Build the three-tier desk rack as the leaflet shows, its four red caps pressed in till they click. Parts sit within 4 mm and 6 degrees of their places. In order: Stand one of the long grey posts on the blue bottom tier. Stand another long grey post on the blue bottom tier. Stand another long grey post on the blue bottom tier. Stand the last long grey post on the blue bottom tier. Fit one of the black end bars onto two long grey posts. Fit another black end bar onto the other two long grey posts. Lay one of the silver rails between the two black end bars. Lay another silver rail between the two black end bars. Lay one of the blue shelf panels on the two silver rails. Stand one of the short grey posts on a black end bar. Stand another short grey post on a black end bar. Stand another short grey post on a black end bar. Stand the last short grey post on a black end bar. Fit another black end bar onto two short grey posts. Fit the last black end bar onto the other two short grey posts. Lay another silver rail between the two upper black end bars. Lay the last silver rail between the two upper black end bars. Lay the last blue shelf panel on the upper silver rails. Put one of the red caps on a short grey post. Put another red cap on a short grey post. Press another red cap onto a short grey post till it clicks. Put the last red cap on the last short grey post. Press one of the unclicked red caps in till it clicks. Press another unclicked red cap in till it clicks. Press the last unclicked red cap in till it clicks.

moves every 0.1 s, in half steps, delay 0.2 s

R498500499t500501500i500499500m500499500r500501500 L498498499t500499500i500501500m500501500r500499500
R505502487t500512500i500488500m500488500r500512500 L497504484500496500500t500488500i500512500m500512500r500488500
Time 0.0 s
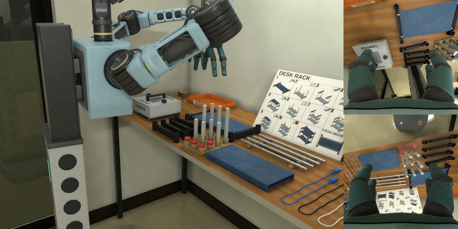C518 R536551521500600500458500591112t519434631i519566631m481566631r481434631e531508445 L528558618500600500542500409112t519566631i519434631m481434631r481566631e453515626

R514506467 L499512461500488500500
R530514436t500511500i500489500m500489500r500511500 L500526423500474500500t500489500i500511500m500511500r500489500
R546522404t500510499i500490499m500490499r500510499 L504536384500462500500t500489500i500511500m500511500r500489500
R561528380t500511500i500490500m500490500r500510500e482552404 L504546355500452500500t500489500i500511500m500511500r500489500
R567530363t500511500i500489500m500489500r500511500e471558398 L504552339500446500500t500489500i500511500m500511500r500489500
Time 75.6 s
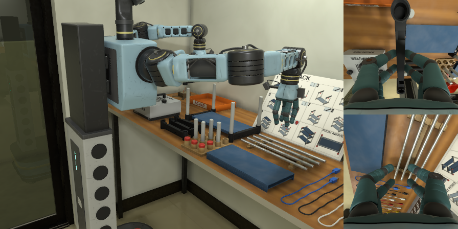C518 R603593508500600500564500577027t519479631i519522631m481522631r481479631e551536451 L537579630502600497557496418010t519512630i519486631m481486630r481513630e462529651

hold
L498500499
L501502496
L505504493
L507506492500502500500
L508506490
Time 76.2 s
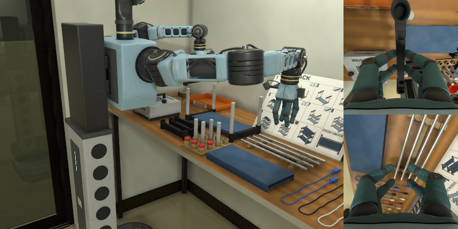C518 R603593508500600500564500577027t519479631i519522631m481522631r481479631e551536451 L538580630503600497557496418010t519512630i519486631m481486630r481513630e462529651

L508506490498502499500
L508506490498502499500
L507504492
L505506491498502499500
L505508493
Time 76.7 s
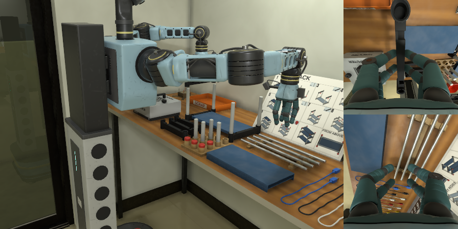C518 R603593508500600500564500577027t519479631i519522631m481522631r481479631e551536451 L540581628503600496556496417010t519512630i519486631m481486630r481513630e464530650

L502512494
L501514496
L499514497
L498514499
L497514501
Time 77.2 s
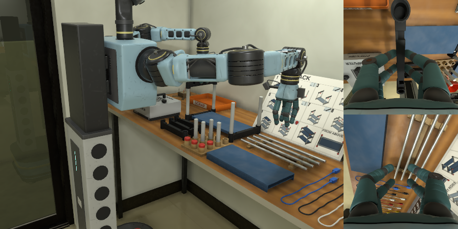C518 R603593508500600500564500577027t519479631i519522631m481522631r481479631e551536451 L541583627503600496555495417010t519512630i519486631m481486630r481513630e465531649

L497514501
L496514500
L496514500
L496514500
L498512499
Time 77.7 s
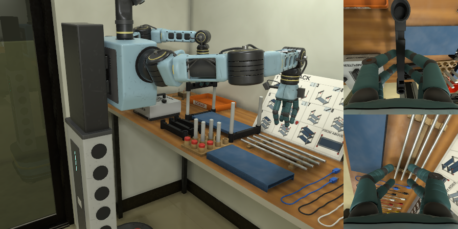C518 R603593508500600500564500577027t519479631i519522631m481522631r481479631e551536451 L541586627503600496555495417010t519512630i519486631m481486630r481513630e466532649

hold
L497498501t500486494i500524488m500522489r500479490
hold
hold
hold
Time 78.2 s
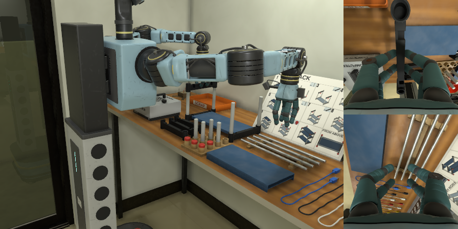C518 R602593508500600500564500577027t519479631i519522631m481522631r481479631e551536451 L541587626503600496555495417010t519512630i519486631m481487630r481513630e466533650

hold
hold
R476496514500502500500 Lt500493497i500513494m500512495r500489495
R450494531501504498500 Lt500499500i500499500m500499500r500499500
R414492556501506498500 Lt500502500i500498500m500498500r500502500
